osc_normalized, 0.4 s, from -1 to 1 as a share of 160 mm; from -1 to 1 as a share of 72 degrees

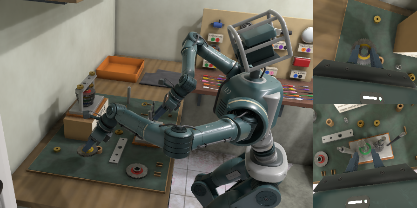R 406 68 135, 56 7 -83, 13 -99 0, 37. L 615 336 86, 55 8 -83, 13 -99 -1, 31. Base. Camera 134 1255 825, 20 -86 -46, -96 -27 8

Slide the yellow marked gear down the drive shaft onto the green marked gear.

[0.080, -0.339, 0.314, 0.000, 0.000, 0.000, 0.32, -0.223, -0.337, 0.445, 0.000, 0.000, 0.000, 0.97, 0.000, 0.000, 0.000]
